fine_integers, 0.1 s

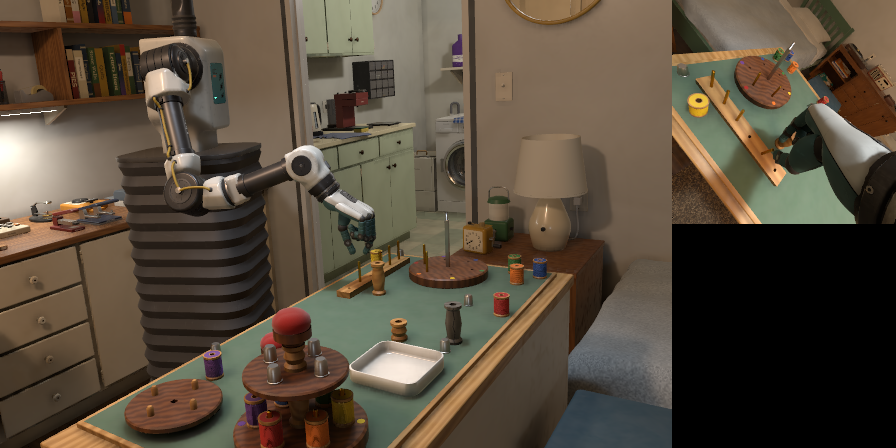R 509 -330 101, -1 0 -100, 100 0 -1, 6, tips 15 32 124, 15 62 126, 6 43 74, -10 40 66, -21 39 60. Base. Camera 750 -1613 479, -21 95 -24, 98 20 -7
50899,-32952,10065,-22167,-22176,32,553,1497,3220,12427,1542,6205,12585,645,4340,7428,-957,4050,6634,-2098,3933,5964,0,0,0

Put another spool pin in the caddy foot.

50875,-32915,9379,-22216,-22238,15,585,1500,3188,12440,1496,6249,12588,640,4377,7355,-961,4084,6561,-2076,3935,5975,0,0,0
